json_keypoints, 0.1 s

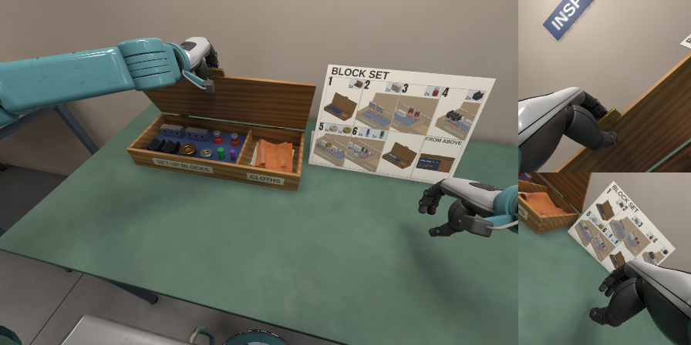R 418 -276 129, 0 0 -100, 100 0 0, 34, tips 15 22 124, 21 71 125, 4 72 125. L 652 250 269, 60 0 -80, -80 -1 -60, 22, tips 15 -28 125, 21 -65 125, 4 -66 125. Base. Head 12 48. Camera 149 17 490, 66 14 -74, 21 -98 0
{"right": {"points": [417.5, -275.7, 248.8, 390.5, -275.5, 128.8, 444.5, -275.7, 128.8], "thumb": [15.3, 22.4, 124.4], "index": [20.9, 71.1, 125.2], "middle": [3.8, 71.9, 124.8]}, "left": {"points": [580.2, 249.8, 365.4, 635.0, 250.1, 256.6, 668.6, 250.3, 281.7], "thumb": [15.1, -28.3, 124.9], "index": [21.3, -64.8, 125.4], "middle": [4.1, -65.5, 125.3]}, "base": [0.0, 0.0, 0.000], "head": [0.211, 0.836]}

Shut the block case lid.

{"right": {"points": [417.6, -275.6, 248.8, 390.4, -275.4, 128.8, 445.0, -275.5, 128.8], "thumb": [15.3, 22.3, 124.9], "middle": [3.8, 72.1, 125.4]}, "left": {"points": [565.0, 249.7, 358.6, 620.6, 250.1, 250.2, 654.0, 250.3, 275.5], "thumb": [14.9, -28.5, 124.8], "index": [21.2, -65.4, 125.4], "middle": [4.1, -65.4, 125.6]}}
